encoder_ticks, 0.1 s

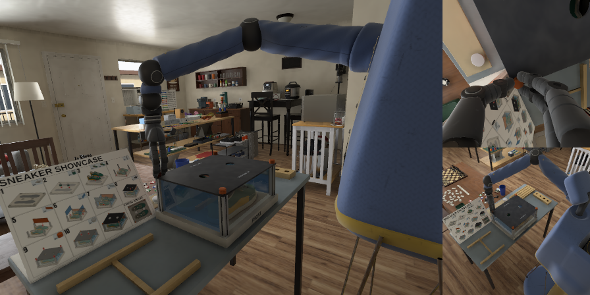R joints 108 6 -117 84 -65 24 10, 803 115 196, -7 5 -100, -93 37 8, 5, tips 0 -15 175, 15 11 177, -15 16 178. Torso joints 734. Base. Camera 55 610 476, 64 -74 -23, -76 -65 -4
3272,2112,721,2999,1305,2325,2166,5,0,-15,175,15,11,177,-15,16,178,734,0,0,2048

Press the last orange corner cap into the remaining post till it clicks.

3275,2112,723,3003,1304,2324,2169,0,0,9,163,15,-7,168,-15,-6,169,735,0,0,2048
